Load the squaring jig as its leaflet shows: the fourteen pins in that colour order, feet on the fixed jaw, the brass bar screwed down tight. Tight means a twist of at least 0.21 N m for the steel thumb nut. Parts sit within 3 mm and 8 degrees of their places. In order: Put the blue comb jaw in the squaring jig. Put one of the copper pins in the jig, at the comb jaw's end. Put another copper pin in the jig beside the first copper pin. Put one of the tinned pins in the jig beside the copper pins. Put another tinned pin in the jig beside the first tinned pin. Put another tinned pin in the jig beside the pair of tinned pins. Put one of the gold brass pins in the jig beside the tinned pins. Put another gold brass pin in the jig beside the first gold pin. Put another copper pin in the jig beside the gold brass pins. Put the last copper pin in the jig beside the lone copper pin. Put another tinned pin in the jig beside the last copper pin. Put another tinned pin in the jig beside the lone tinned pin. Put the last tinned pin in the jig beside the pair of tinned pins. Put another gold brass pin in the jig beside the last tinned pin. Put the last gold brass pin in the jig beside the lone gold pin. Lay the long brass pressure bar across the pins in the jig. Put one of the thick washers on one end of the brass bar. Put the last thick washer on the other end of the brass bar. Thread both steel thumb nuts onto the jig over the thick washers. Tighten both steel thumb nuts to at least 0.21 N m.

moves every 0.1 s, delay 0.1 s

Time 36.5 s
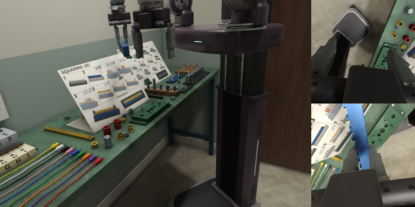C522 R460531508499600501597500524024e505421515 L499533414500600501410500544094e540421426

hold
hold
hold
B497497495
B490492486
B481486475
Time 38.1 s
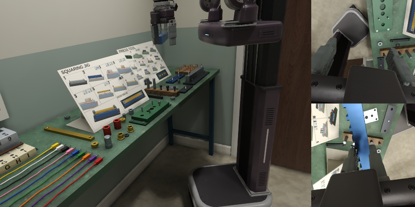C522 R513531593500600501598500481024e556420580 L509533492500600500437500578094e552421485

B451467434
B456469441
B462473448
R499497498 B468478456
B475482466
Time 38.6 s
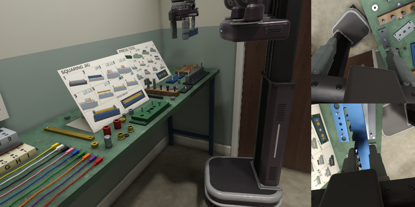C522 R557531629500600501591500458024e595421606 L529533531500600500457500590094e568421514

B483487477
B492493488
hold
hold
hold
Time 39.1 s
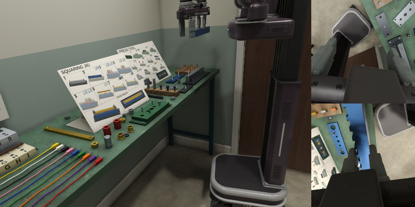C522 R573531637500600501587501451024e609421612 L537533542500600500464500593094e575421522

L501499500
hold
hold
hold
hold
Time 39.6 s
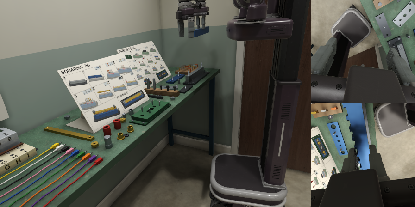C522 R572531637500600501587500451024e609421612 L536533542500600500464500593094e575421522

hold
hold
R502499499 L502501499
R502505499e501507499 L502507499e500508500
R501512499e502515499 L501514499e501516500
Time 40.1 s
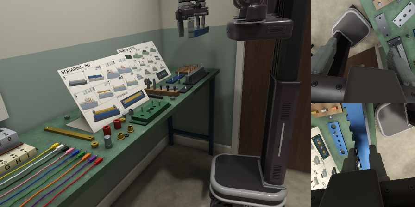C522 R572531637500600501587500451024e609421612 L536533542500600500464500593094e575421523

R501518499e501520499 L500520499e499521500
R500523499e498522501 L500525499e496523502
R501522499e498522501 L501525499e497522502
R501517499e501519499 L502520499e500520500
R502516499e502518499 L502518499e501519499
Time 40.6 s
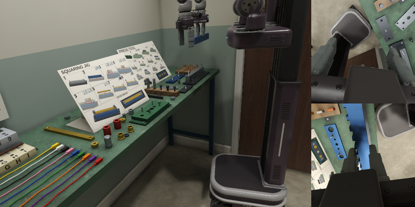C522 R572543637501600501587500451024e608432613 L536545542500600500464500593094e573432523

R502517498e501519499 L502518498e500520500
R501516498e501519499 L501518499e500519500
R500514499e503518498 L500516499e501519499
R501509499e506516496 L501511499e505516497
L501504499
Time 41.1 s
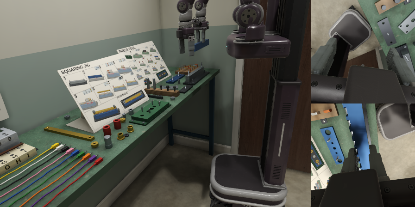C522 R572554637500600501587500451024e608443612 L536556542500600500464500593094e574443523

hold
hold
hold
R500498500
R503502500
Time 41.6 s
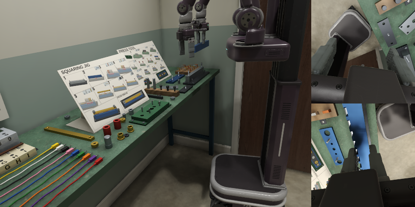C522 R572555637500600501587500451024e609445612 L536557542500600500464500593094e575445523

R514520500
R524538500500501501500
R528544501
R527539501
R517521499
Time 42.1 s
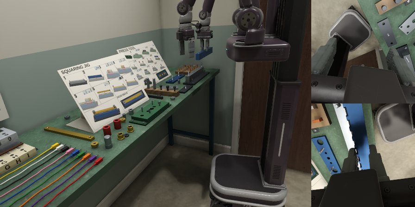C522 R580570638499600501587501450024e604450619 L536557542500600500464500593094e575445522

R506504498
hold
hold
R482498490
R464500481
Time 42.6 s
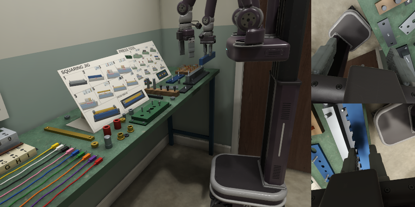C522 R584576638500600501587501450024e602454622 L536557542500600500464500593094e575445523

R461506480
R468514483
R483525490500500500500
R496532496
R502527499
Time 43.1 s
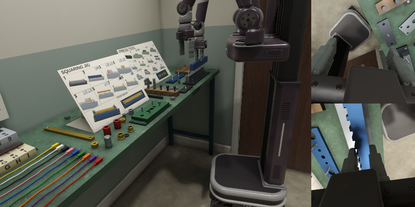C522 R567584630501600502587500450024e587461619 L536557542500600500464500593094e575445523

R502518500
R500511500
R499508500
R499506500
R501507499
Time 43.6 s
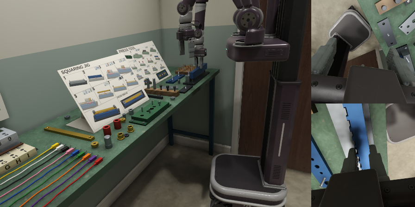C522 R567596630500600501587500450024e580471622 L536557542500600500464500593094e575445522

R501507499
R502508498
R502504498
R502499498500500500500
hold
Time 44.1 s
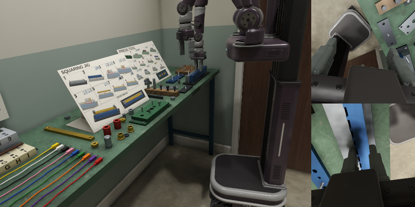C522 R566600630500600502587501450024e579475623 L536557542500600500464500593094e575445522

hold
R502499498500500500510
R502499498500500500509
hold
hold
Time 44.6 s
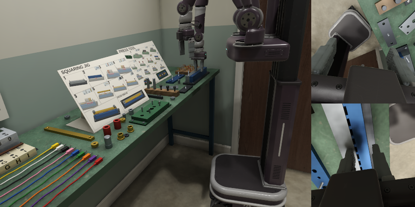C522 R567600630500600502587501450033e580475623 L536557542500600500464500593094e575445522

R500496501
R499473503
R498453508500500500497
R493463527499500499500
R486485548
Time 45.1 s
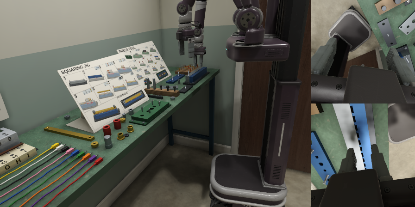C522 R566589632499600502587502450030e584465622 L536557542501600500464500593094e575445523

R482497560499500498500
R482502561499500498500
R486516550
R491527536
R496519519501500500500
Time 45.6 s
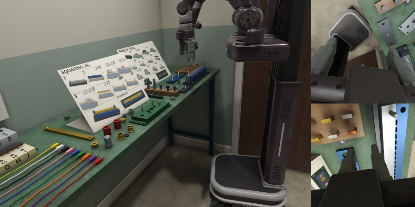C522 R557589661502600499587498450030e583472638 L536557542500600500464500593094e575445522

R499506506
hold
hold
R501512500
R501524501
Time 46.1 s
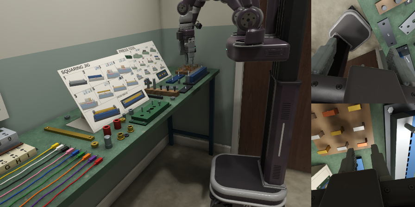C522 R555594666502600499587498450030e581477642 L536557542500600500464500593094e575445522

R501522501
R501514500
R501507498
hold
R501499499
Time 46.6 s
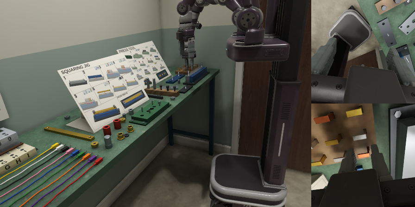C522 R555603666502600499587498450030e578485644 L536557542500600500464500593094e575445522

hold
hold
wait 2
R500499500
hold
hold
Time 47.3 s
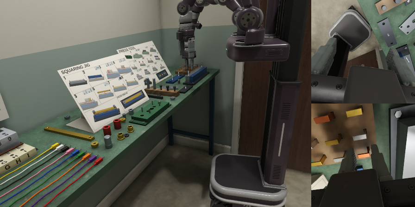C522 R555603666502600500587498450030e578485644 L536557542500600500464500593094e575445522

hold
R501499499500500500480
hold
hold
hold
R500491499
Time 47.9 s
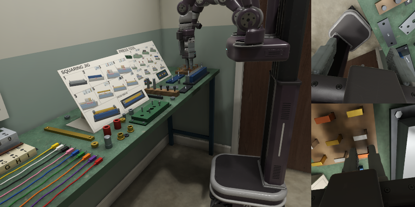C522 R555604667502600500587498450021e578485645 L536557542500600500464500593094e575445522

R500476499
R499460500
R500449499
R499453486500500500500
R497470465
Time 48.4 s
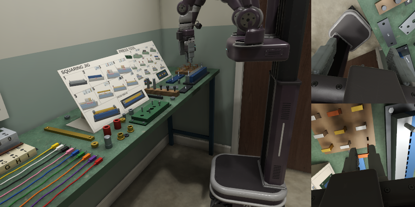C522 R555588667502600500587499450021e583473640 L536557542500600500464500593094e575445522

R495485450500500500500
R494494443
R495498441500500501500
R495499441
R495499441499500501500
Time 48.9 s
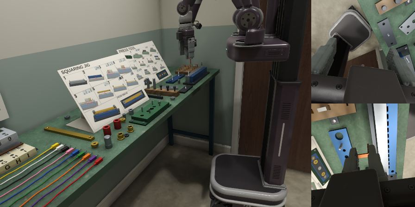C522 R552580641501600502587501450021e583463623 L536557542500600500464500593094e575445523

R495499441499500501500
R496508449
R497524462499500501500
R499525477
R500513490
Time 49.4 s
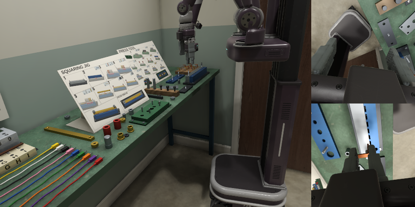C522 R550585613500600502587502450021e578465607 L536557542500600500464500593094e575445523

hold
hold
R502499500
hold
hold
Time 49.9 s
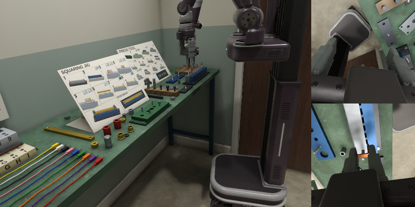C522 R550588611499600501587502450021e576467606 L536557542500600500464500593094e575445522

hold
hold
R500504501
R500508502500500501500
R500507501
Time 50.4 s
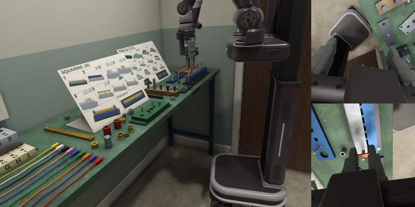C522 R550589611499600501587502450021e576468606 L536557542500600500464500593094e575445522

R500504500
R501505499
R501507499
R501513500
R501518500
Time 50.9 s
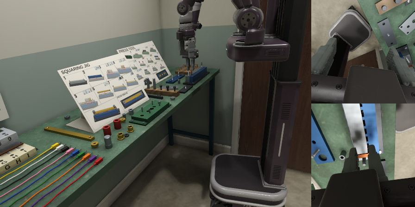C522 R550593611498600501587502450021e573471607 L536557542500600500464500593094e575445522

R501515500
R501508500
R501503500
hold
hold
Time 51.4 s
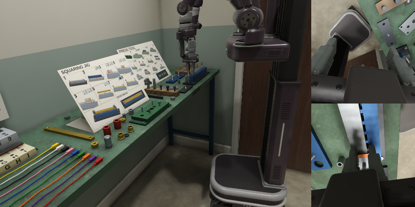C522 R550600611498600501587502450021e570476607 L536557542500600500464500593094e575445522

hold
R501499499500500500510
hold
hold
hold
R501488505
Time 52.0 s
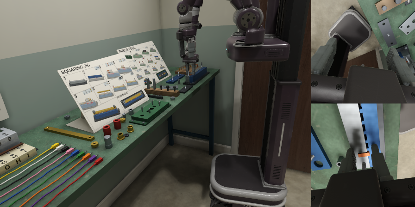C522 R550600611498600501587502450031e570476607 L536557542500600500464500593094e575445523

R501467513
R503464527
R505481546500500499500
R505495559499500498500
R505500563
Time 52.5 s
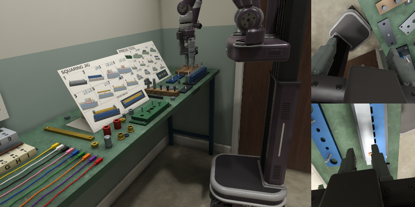C522 R550589623498600501587502450031e577468615 L536557542500600501464500593094e575445522

R506500563
R506499562501500499500
R507499562
R506500562501500499500
R505501562500500499500
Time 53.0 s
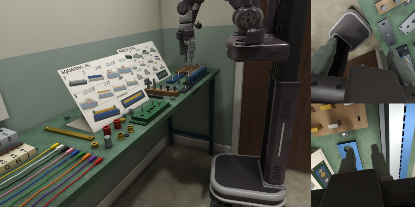C522 R552589658500600499587500450031e581472636 L536557542500600501464500593094e575445522

R505502562
R505514551501500499500
R504532531
R503536514
R502526504
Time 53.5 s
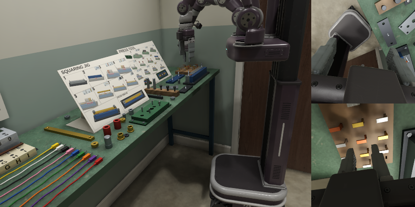C522 R554596687502600498587497450031e582487653 L536557542500600500464500593094e575445522

R501513499
hold
hold
hold
hold
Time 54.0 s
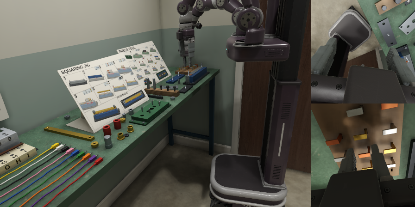C522 R554603688502600499587498450031e581493654 L536557542500600500464500593094e575445522

hold
R500499499
hold
R500498498
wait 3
R501499500500500500479
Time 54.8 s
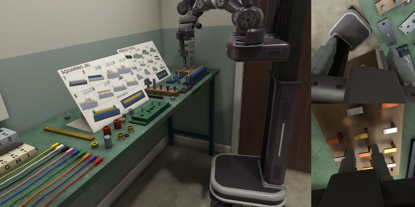C522 R554603688502600499587498450031e581493654 L536557542500600500464500593094e575445522

hold
hold
hold
R500491499
R500476499
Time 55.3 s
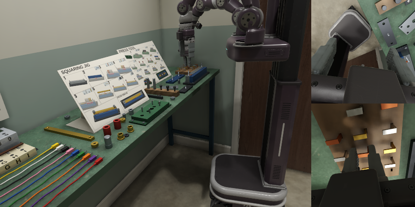C522 R554603688502600499587498450021e581493654 L536557542500600500464500593094e575445522

R499463492
R499460478
R499468463500500500500
R498484448
R498496439500500500500
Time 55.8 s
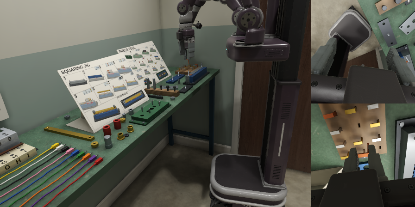C522 R554587676501600501587500450021e584477646 L536557542500600500464500593094e575445522

R497499437
R498499437499500501500
R498499437
R499499437499500501500
R498499437
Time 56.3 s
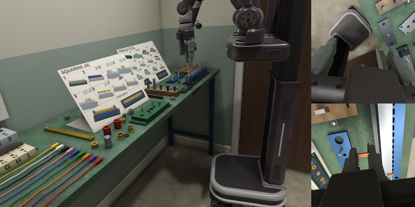C522 R552587642500600501587501450021e580469628 L536557542500600500464500593094e575445523

R498502439500500501500
R498507443
R499508457
R501504479
hold
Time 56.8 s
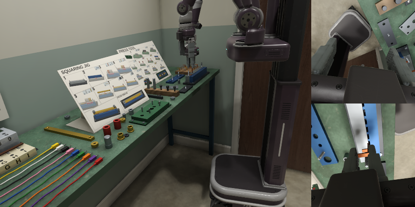C522 R551590614499600502587502450021e576468609 L536557542500600500464500593094e575445523

hold
hold
hold
R501503500
R501506501
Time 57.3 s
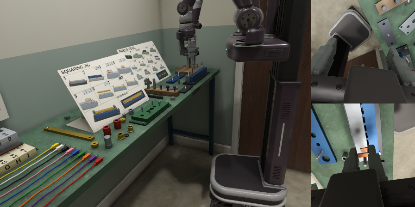C522 R551590614499600501587502450021e576468609 L536557542500600500464500593094e575445523

R501507501
R501508500500500501500
R501514499
R502519499
R501515500
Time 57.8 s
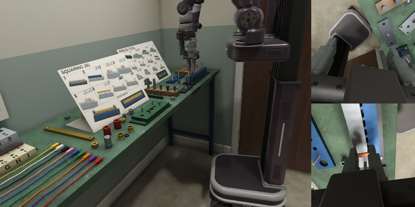C522 R551596614498600501587502450021e573472609 L536557542500600500464500593094e575445522

R501508500
hold
R501500499
hold
hold
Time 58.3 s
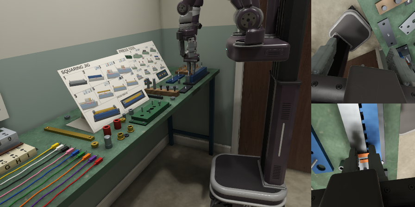C522 R551600614498600501587502450021e571476610 L536557542500600500464500593094e575445522

R501499500500500500510
hold
hold
hold
R501496501
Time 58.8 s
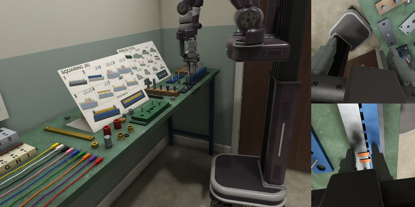C522 R551600614498600501587502450031e571476610 L536557542500600500464500593094e575445522

R500478507
R499462516
R498471533500500499500
R497490550499500498500
R495499558
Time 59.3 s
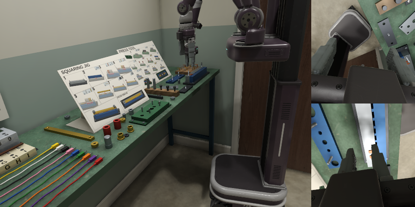C522 R550588625498600501587502451031e577468614 L536557542500600501464500593094e575445522

R494500559500500499500
R496500559500500499500
R497499558500500498500
R496501558
R496507554501500499500
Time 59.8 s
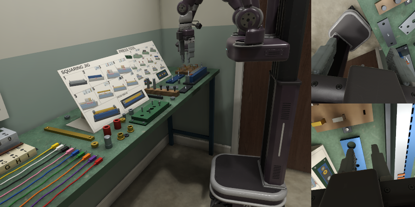C522 R547589658501600498587498451031e578474634 L536557542500600501464500593094e575445522

R498523538
R499536520
R500531508
R501518501
R501507499
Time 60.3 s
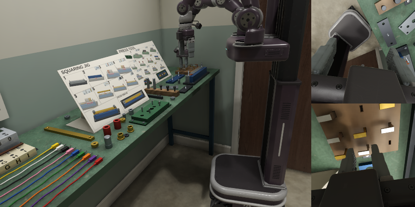C522 R545602672503600498587497451031e575489645 L536557542500600500464500593094e575445522

hold
hold
R501499499500500500500
R501499499500500500479
hold
hold
